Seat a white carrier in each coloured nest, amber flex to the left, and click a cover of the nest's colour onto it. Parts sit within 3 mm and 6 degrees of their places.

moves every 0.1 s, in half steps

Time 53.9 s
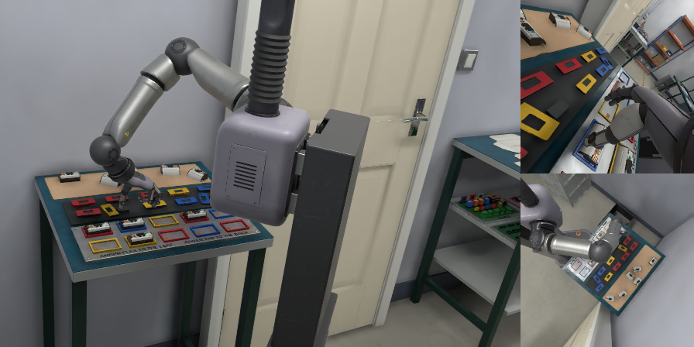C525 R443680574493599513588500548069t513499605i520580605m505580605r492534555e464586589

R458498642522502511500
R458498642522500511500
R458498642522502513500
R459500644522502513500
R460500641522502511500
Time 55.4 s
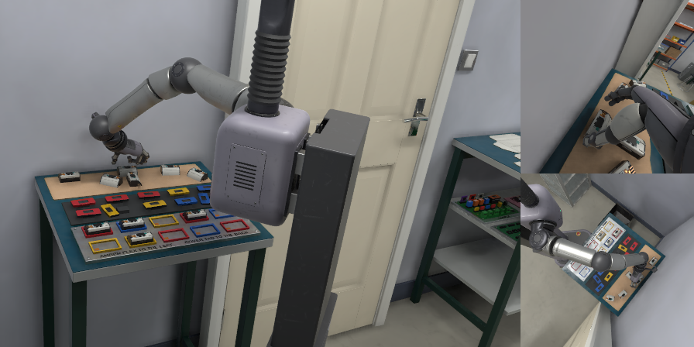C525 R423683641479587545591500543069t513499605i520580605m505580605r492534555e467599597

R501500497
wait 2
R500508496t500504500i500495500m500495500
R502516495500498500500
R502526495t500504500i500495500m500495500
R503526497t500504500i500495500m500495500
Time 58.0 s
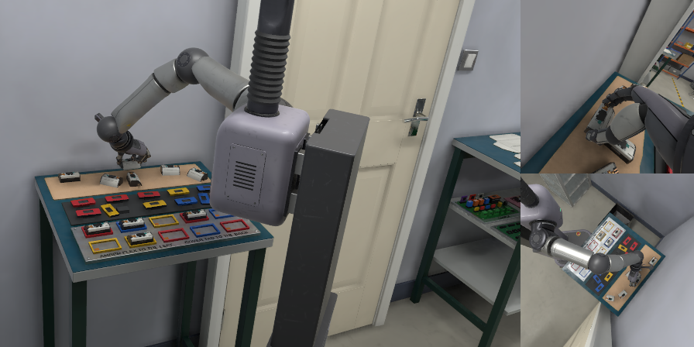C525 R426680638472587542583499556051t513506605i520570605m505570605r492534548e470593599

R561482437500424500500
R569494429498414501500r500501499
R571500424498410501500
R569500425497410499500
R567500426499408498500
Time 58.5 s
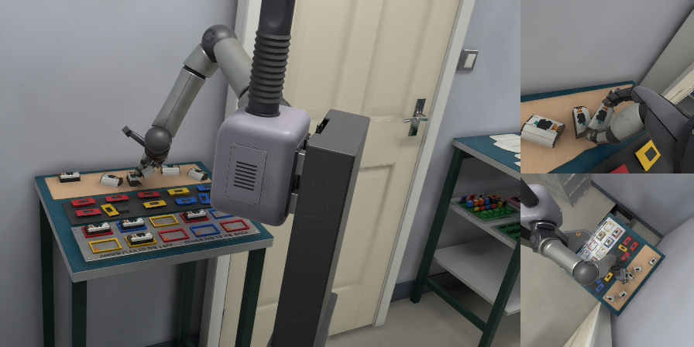C525 R440679623453587517533499594051t513506605i520570605m505570605r492535547e484578604

R565500426499408498500
R565500426498408501500
R565498425498410501500
R563498425498410501500
R561498426500408500500
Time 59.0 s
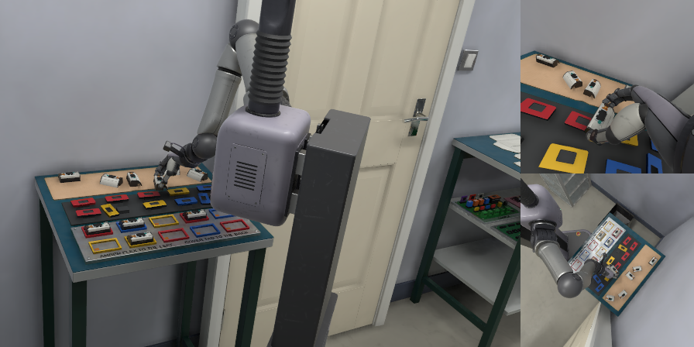C525 R454679607453587484468500595051t513506605i520570605m505570605r492535547e500574609

R559498427500408500500
R559498427501408502500
R559498427501408502500
R561500426500408500500e513488495
R561500426500408500500e488486492
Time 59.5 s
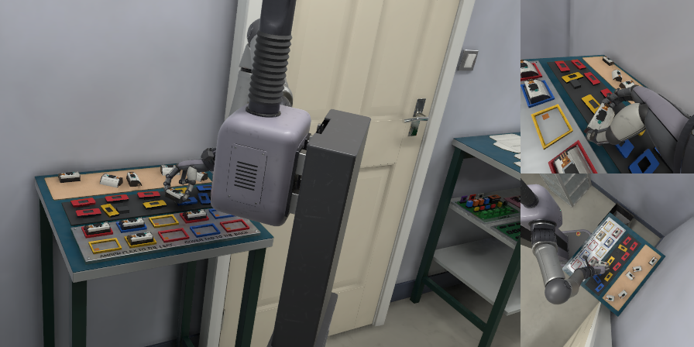C525 R467679591473587458416499554051t513506605i520570605m505570605r492535547e511571610

R561500426499408498500
R558500425499408498500
R558498425500408500500
R557498423500408500500t502517498r499501500
R556500424498410501500
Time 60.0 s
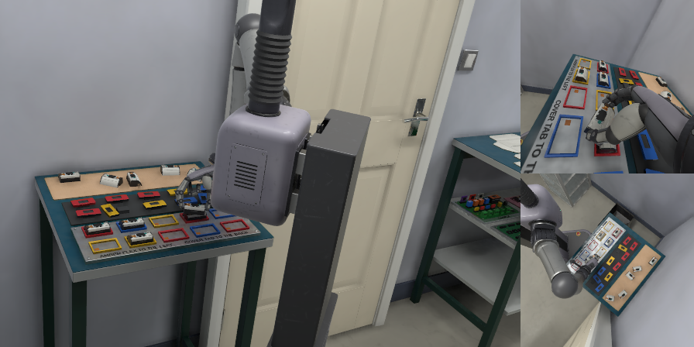C525 R481679575505587451401500490051t513506605i520570605m505570605r491536547e504569608

R552504430497416499500
R540514445497434499500e452518493
R527522461500454500500
R515524479500476500500
R507522491
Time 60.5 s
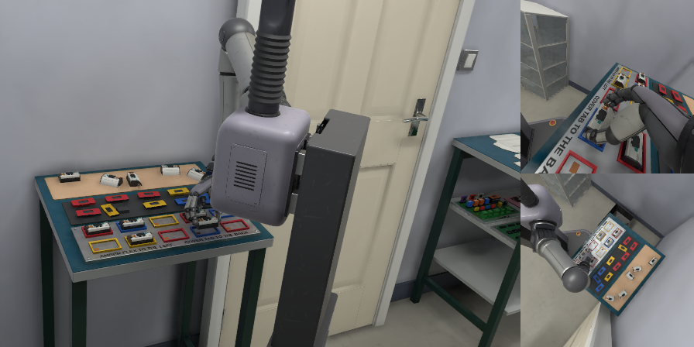C525 R489683566524587456412500452051t513506604i520570605m505570605r491536547e494573607

R502514495
hold
hold
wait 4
R498500501
hold
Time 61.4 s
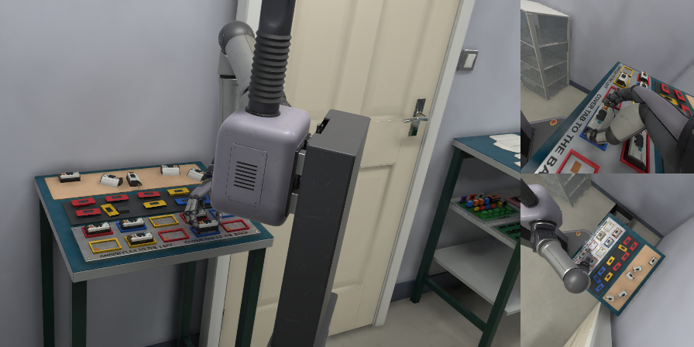C525 R489684566524586456412500452051t513506604i520570605m505570605r491536547e494575608

hold
hold
hold
R500500500500498500500t500517499
R500502500
R498508501
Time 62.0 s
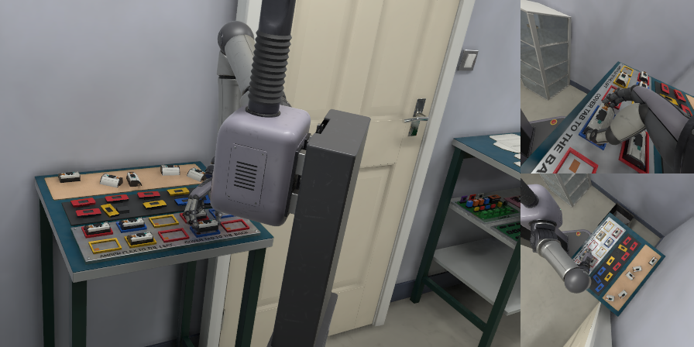C525 R489685567524586456413500451051t513506605i520570605m505570605r491536547e494575608

R500512500
R499512498
R499508498
hold
hold
hold
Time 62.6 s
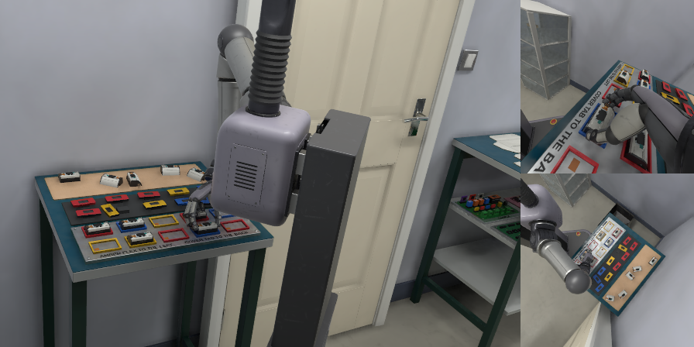C525 R489687567524586456413500451051t513506605i520570605m506570605r491536547e494577609

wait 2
Rt500509500i499496500m500496500
Rt500501500i500499500m500499500
Rt500499500i500502500m500502500
R499498498t500498500i500503500m500503500
R501490497t500497500i500504500m500505500
R499480498t500493500i500509500m500510500r500499502
R499470503503500501500t500494500r500499504
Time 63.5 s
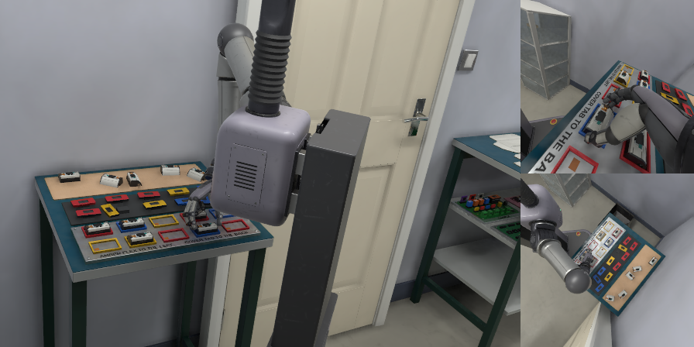C525 R489685567524586456413500451061t513501605i520575605m506575605r491536547e494576608

R496466512t500497500r500499504
R494470543508504503500m499502500r501499505
R489478575511510506500r501499504e509470486
R483488614516516509500r500499504e517478495
R482496637521520509500r500499502e520490503
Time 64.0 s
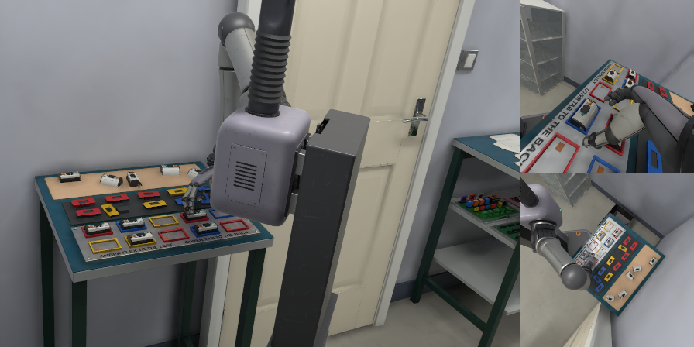C525 R487680578519590460410500455070t513498605i520580605m505581605r492534554e494569604

R479498651523524510500e520496507
R477498653525528509500e523502510
R477498653527534509500e525506514
R479498651526540507500e526510516
R478498649527548504500e527510515
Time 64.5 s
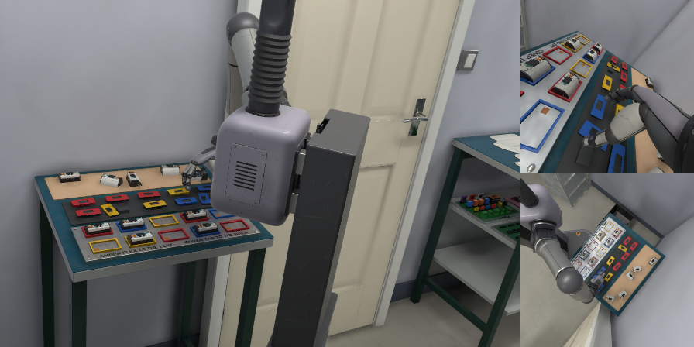C525 R482680611506596474403500476070t513498605i520580605m505581605r492534555e499569606

R479498646527558502500
R479498636528568500500
R481498624527578498500
R482500606525582497500
R486500588521582494500e526496505
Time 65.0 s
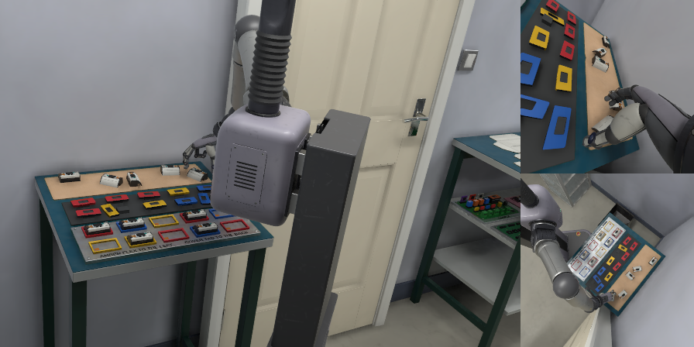C525 R477680641498600492403500525070t513498605i520580605m505581605r492534555e504570608

R490506562515566494500
R495514536510548494500
R498520516505526496500
R498520505
R498512501502504499500
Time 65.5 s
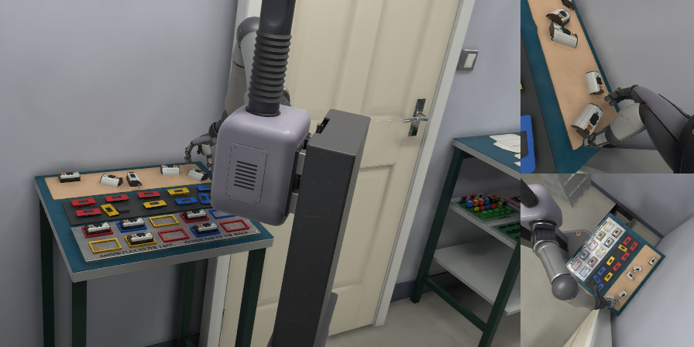C525 R476683650500600500417500555070t513498605i520580605m505581605r492534555e505572610

hold
hold
hold
hold
R502508499t500505500i500495500m500495500
